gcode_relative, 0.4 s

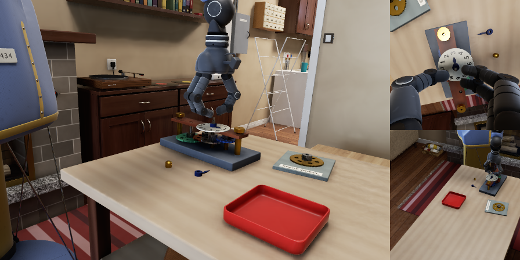R 767 -43 115, 0 0 -100, -75 -66 0, 22, tips 0 -23 158, 15 22 160, -15 21 160. Camera 845 -823 278, -15 95 -26, 98 17 4

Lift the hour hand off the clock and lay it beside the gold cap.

G91 G1 X0.3 Y-1.1 Z-20.2
